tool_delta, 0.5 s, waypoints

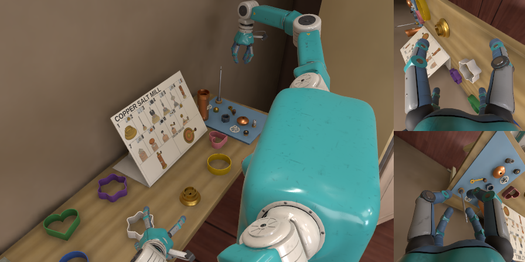R 203 656 1357, -6 100 -7, -69 -9 -72, 40, tips 0 -27 123, 27 0 123, 0 27 123, -27 0 123. L -90 787 552, 1 58 82, 52 70 -50, 126, tips 0 73 123, 73 0 123, 0 -73 123, -73 0 123. Base. Camera 1697, 1 62 79, 100 -1 0

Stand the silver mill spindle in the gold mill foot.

R463562487509500484501t500499499i500500500m500500501r500500501 L500500500 B500500500
